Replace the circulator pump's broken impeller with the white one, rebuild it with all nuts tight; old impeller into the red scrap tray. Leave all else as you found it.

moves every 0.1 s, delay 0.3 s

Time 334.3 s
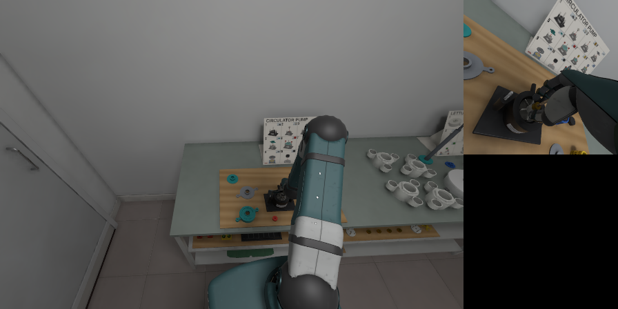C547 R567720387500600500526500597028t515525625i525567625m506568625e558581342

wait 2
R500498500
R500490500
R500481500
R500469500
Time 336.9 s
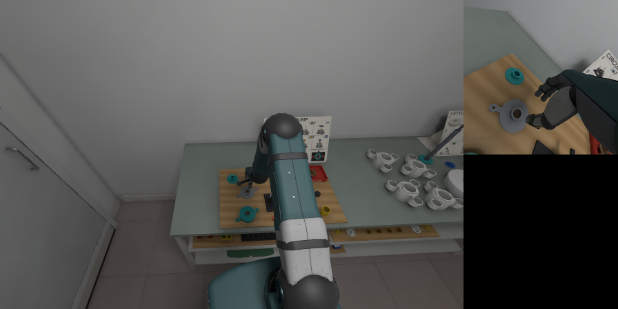C547 R524719403501600499492501600041t515519625i524575625m506575625e532581345

R500503499500500500500
hold
hold
R500508500
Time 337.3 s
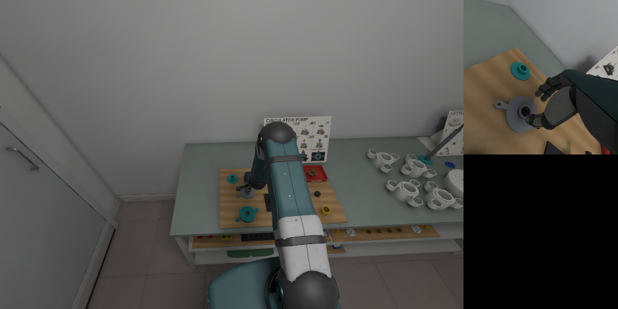C547 R523727403500600500492500600041t515519625i524575625m506575625e531590349

R499516500
R499521500
R500522500
R500518500
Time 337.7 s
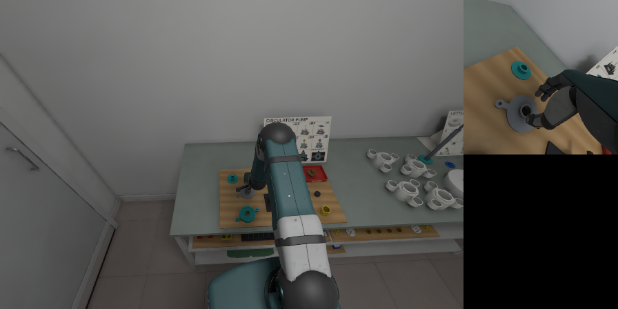C547 R523729403500600500491500600041t515519625i524575625m506575625e531591349

R500512499
R500506500
hold
hold
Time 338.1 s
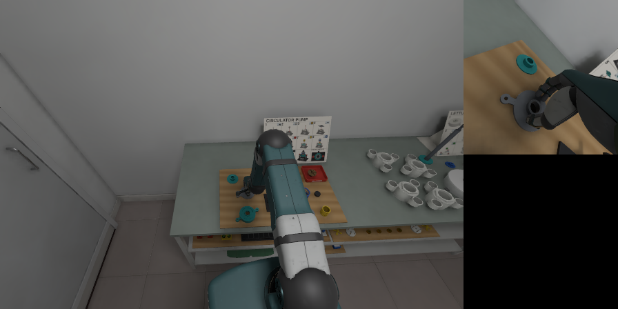C547 R523737403500600500491500600041t515519625i524575625m506575625e531599351

Rt500507499i500495500m501495500
Rt500507500
Ri500495500
Rt500504500i500495500m500495500
Rt500505500i500495500m500495500
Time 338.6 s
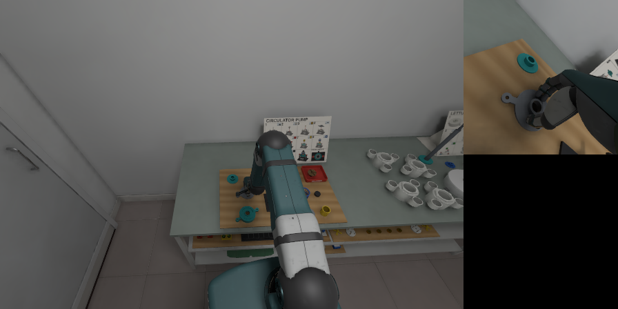C547 R523738403500600500491500600040t515519625i524574625m506574625e531600352

Rt500505500i500495500m500495500
Rt500501500i499500500m499500500
Rt500505498i499499499m499498499
Rt500508498i499498499m500497499
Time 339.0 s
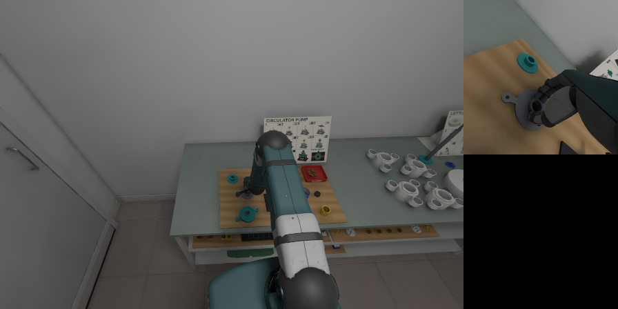C547 R523738403500600500491500600028t515525625i524568625m507568625e531600352

Ri500497499
Ri500496500m500496499
hold
R500499500
